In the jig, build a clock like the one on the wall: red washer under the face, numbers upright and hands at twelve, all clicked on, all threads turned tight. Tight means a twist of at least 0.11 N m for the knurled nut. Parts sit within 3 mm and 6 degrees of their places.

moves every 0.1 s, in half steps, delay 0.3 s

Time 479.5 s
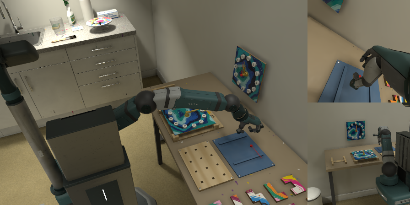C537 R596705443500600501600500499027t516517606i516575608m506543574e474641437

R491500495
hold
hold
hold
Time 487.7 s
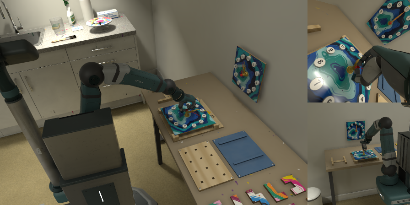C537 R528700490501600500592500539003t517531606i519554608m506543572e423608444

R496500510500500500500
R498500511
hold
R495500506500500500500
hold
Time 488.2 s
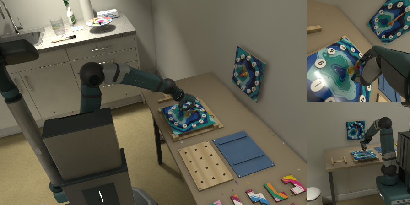C537 R528700491500600500592500539003t517531606i519554608m506543572e424608444

R496500504
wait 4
R496504502
R497508500
R496510502
R496510502
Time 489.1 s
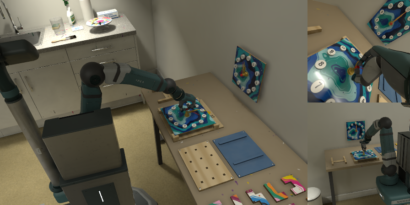C537 R528700491500600500592500539003t517531606i519554608m506543572e424608445

R494508503
R494506503
R496504504
hold
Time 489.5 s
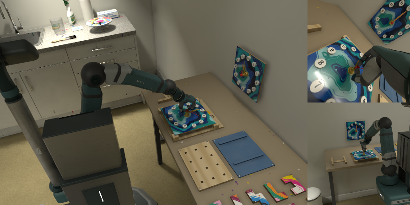C537 R528702491500600500592500539003t517531606i519554608m506543572e425608445

hold
hold
hold
hold
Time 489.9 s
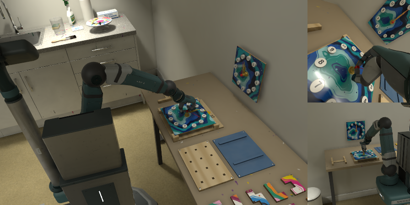C537 R528703491500600500592500539003t517531606i519554608m506543572e425609445

hold
Ri500499500
Ri500499500
Rt500498500i500502500
Rt500495501i500505500
Rt499489501i498516499m500500501
R497500500t497483502i497521499
R514500485503506494500t498490501i498516500m500500502
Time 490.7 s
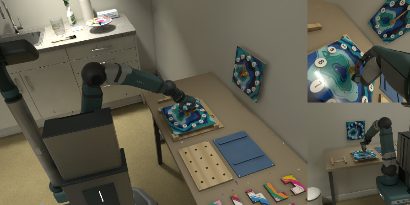C537 R528703491500600500592500539005t517530606i519555608m506543572e425609445

R530500471505510488500t500498499i499508500
R537500466505510486500
R536500473504508487500m500500501
R531500490
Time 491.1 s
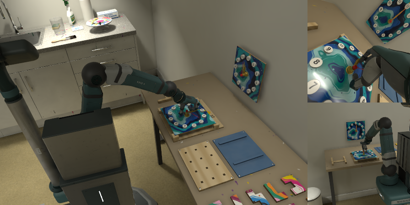C537 R531703489503600501593497536029t515515608i516575607m506543573e426609445

R526500505
R517502514
R513500518
R511500518501498499500
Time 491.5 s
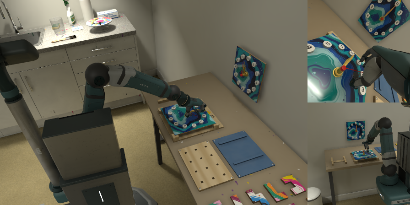C537 R539703485509600503594490532026t516518607i516576607m506543574e429609445

R506500520
R504500520500496500500
R502500518
R501500517500498500500
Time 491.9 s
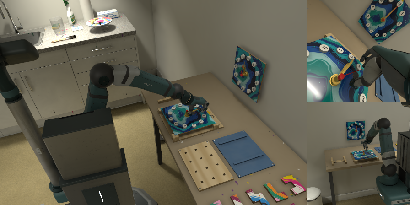C537 R543703488510599504594490532026t516518607i516576607m506543574e432611446

R499500518501498499500
R498500517499498499500
R498500514499498499500
R496500513500498500500
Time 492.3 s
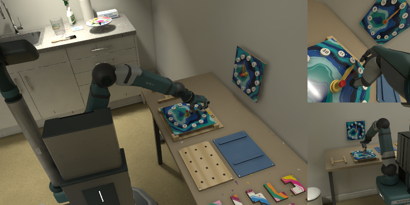C537 R544703491509599504593490534026t516518607i516576607m506543574e434611448

R495500512
R493500510
R495500509
hold
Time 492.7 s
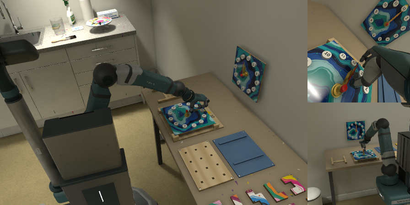C537 R544703494509599504593490536026t516518607i516576607m506543574e435612448

hold
hold
hold
R496502504499500499500
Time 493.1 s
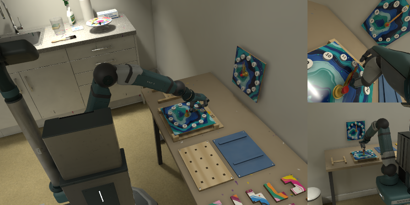C537 R544703495509599504593490536026t516518606i516576607m506543574e435612449

hold
R494500503
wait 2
R496492499
R493484496
R481482496
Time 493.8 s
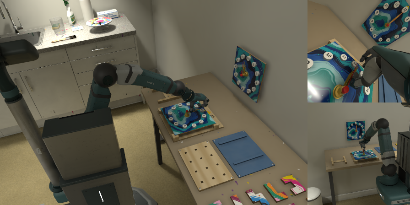C537 R544703495510599504593490537026t516518606i516576607m506543574e435612449

R467486500500500500500
R450492500499498501500
R443496502499496501500
R455502504
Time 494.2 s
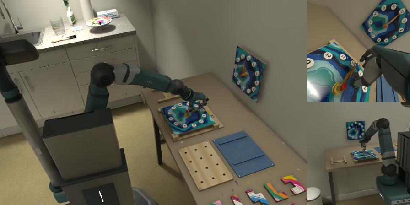C537 R542700494510599504593490536026t516518606i516576607m506543574e433611448

R475508507499498501500
R489508506
hold
hold
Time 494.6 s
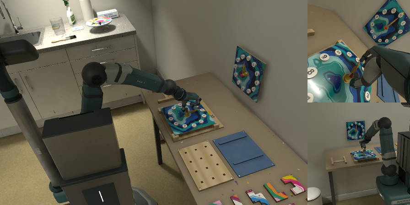C537 R533699493509600504592490538026t516518606i516576607m506543574e426609445

hold
hold
hold
hold
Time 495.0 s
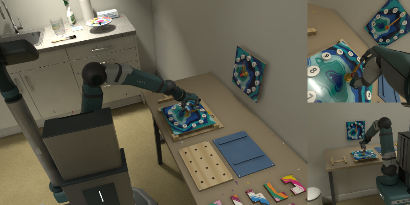C537 R533700493508600503592491539026t516518606i516576607m506543574e426609445

R494504503
R493508504
R495510506
R496512504
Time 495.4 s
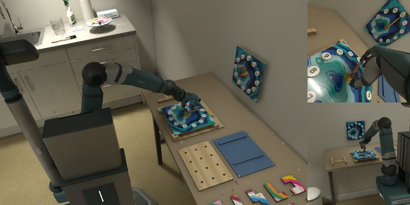C537 R533700494508600503592491539026t516518606i516576607m506543574e426609445

R496514504
R496518504t501499500
Rt501499501
Rt501498501
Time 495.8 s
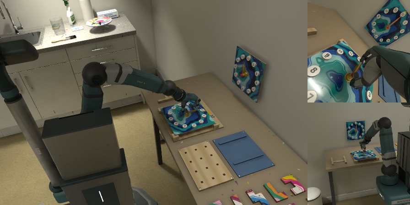C537 R533701494508600503592491539026t516519606i516576607m506543574e426609446

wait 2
R496504504t500489509i499510511
R493492504t500479517i499521518
R487480502t498466515i499527514
R477480501500500500500t498463506
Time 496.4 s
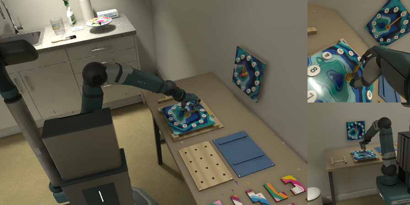C537 R533701493508600503592492539026t516519606i516576607m506543574e426609446

R467478500499500501500t499471498i501508499
R456462500499498501500t500494499
R442448498497496503500t500503502
R433440498496496507500t501505503i500501500
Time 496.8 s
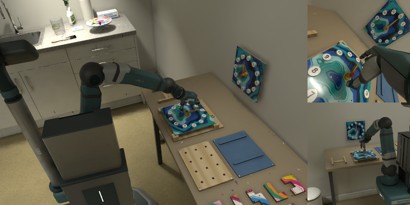C537 R531697493507600503592492539067t515492623i515604624m506543574e423608444

R428438498496496507500
R431442498496496507500
R443454502497496506500t500501500
R459468503
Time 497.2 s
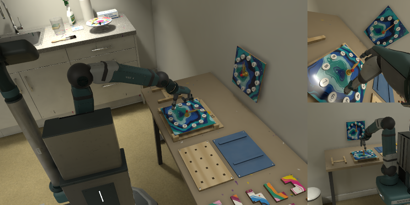C537 R521687492504600502591495542074t515486622i516605624m506543574e411606440

R476484505497498503500
R486494506
hold
hold
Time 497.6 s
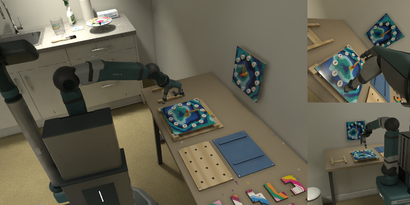C537 R510677490501600500590499544071t515488623i516606624m506543574e401606435

hold
hold
R493502507
hold
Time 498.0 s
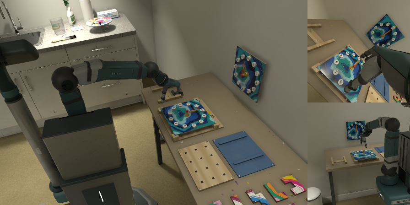C537 R509676490500600499589500545071t515488623i516606624m506543574e400606435

R495500509
R493500507
hold
hold
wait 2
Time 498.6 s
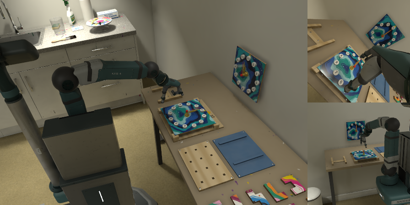C537 R509676490500600500589500545071t515488623i516606624m506543574e401606435

hold
hold
hold
hold
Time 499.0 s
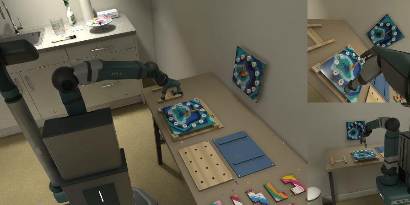C537 R509676490500600500589500545071t515488623i516606624m506543574e401606435

hold
hold
hold
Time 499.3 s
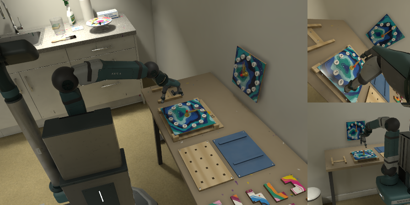C537 R509676490500600500589500545071t515488623i516606624m506543574e401606435

hold
hold
hold
hold
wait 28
done
